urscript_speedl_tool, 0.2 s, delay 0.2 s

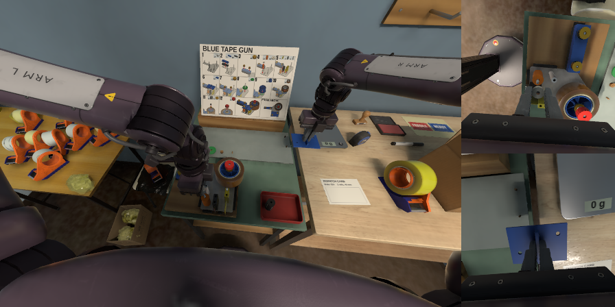R 307 458 426, 0 100 0, 100 0 -10, 5. L -88 425 196, 0 100 0, 10 0 99, 21. Base. Head 6 53. Camera 1437, 0 80 60, 100 0 0

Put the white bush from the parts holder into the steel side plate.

speedl(in_tool([0.000, 0.000, 0.000, 0.00, 0.00, 0.00]), a=5) # right
rq_move(255) # right
speedl(in_tool([0.000, 0.000, 0.000, 0.00, 0.00, 0.00]), a=5) # left
rq_move(226) # left
set_base([0.000, 0.000, 0.00])
set_head([0.00, 0.00])
